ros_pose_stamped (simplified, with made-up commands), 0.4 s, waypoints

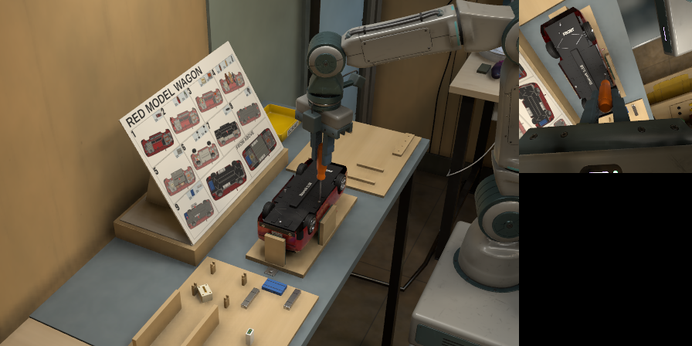R 414 138 217, 1 1 -100, -95 31 -1, 17. Camera -48 1219 983, 40 -72 -57, -88 -48 -2
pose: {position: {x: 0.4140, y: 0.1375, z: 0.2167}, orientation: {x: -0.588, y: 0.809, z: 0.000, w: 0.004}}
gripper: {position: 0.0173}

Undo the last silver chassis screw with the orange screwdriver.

pose: {position: {x: 0.4147, y: 0.1371, z: 0.2108}, orientation: {x: -0.456, y: 0.890, z: -0.001, w: 0.004}}
gripper: {position: 0.0004}
